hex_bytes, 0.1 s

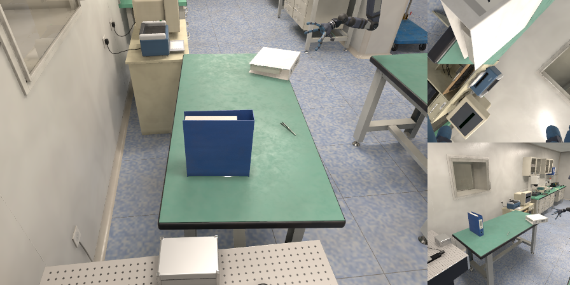R 692 871 2224, -87 44 -23, -46 -89 0, 150, tips 0 -106 134, 106 0 134, 0 106 134, -106 0 134. Base. Camera 1049, 0 64 77, 100 0 0

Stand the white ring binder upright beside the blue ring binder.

7EA7A68987A97FE8D10008008358267D48008278007E0827827800824800800800
